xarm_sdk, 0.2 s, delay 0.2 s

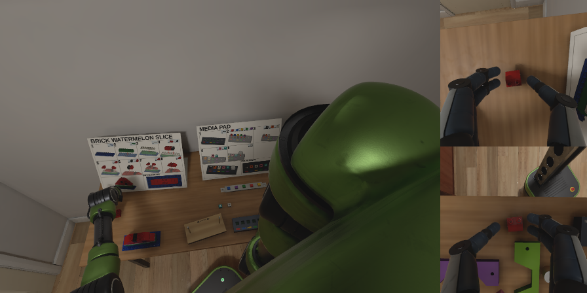R 56 -530 911, -33 22 -92, 49 87 3, 44, tips 0 -31 145, 12 30 146, -12 30 147. L 664 87 911, 13 32 -94, 72 -68 -13, 44, tips 0 31 146, 12 -30 146, -12 -30 147. Base. Camera 88 -52 1814, 45 -41 -79, -68 -74 0
right.set_servo_cartesian([55.5, -530.2, 911.2, 177.9, -23.2, 151.3])
right.set_gripper_position(299)
right.move_thumb(0.0, -31.4, 145.1)
right.move_index(11.5, 29.9, 146.4)
right.move_middle(-11.5, 30.2, 146.9)
left.set_servo_cartesian([664.2, 87.2, 911.5, -172.2, -18.7, 44.2])
left.set_gripper_position(294)
left.move_thumb(0.0, 30.8, 145.7)
left.move_index(11.5, -29.9, 146.3)
left.move_middle(-11.5, -29.9, 146.8)
base.move(0.0, 0.0, 0.0)

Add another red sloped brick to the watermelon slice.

right.set_servo_cartesian([55.7, -530.5, 911.1, 177.9, -23.2, 151.2])
right.set_gripper_position(300)
right.move_thumb(0.0, -31.5, 145.1)
right.move_index(11.5, 29.4, 146.3)
left.set_servo_cartesian([661.3, 87.5, 895.2, -172.2, -18.7, 44.2])
left.move_index(11.5, -30.1, 146.3)
left.move_middle(-11.5, -30.2, 146.8)
base.move(0.1, 0.0, 0.0)
